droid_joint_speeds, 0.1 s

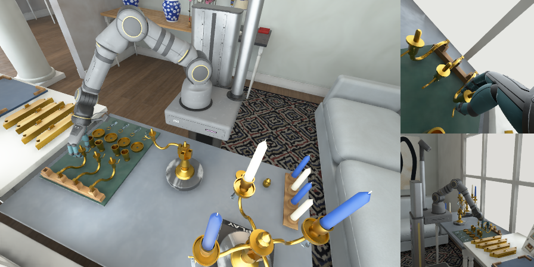R joints 57 47 3 98 76 30 -122, 423 -345 61, 7 0 -100, 100 0 7, 20, tips 13 22 105, 20 55 106, 5 53 106. Torso joints 572. Base. Camera 721 212 656, -69 -20 -70, -34 94 7

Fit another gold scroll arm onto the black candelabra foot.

[0.00, 0.00, 0.00, 0.00, 0.00, 0.00, 0.00, 0.88, 0.000, 0.012, 0.000, 0.000, -0.015, 0.000, 0.000, -0.018, 0.000, 0.000, 0.000, 0.000, 0.00]
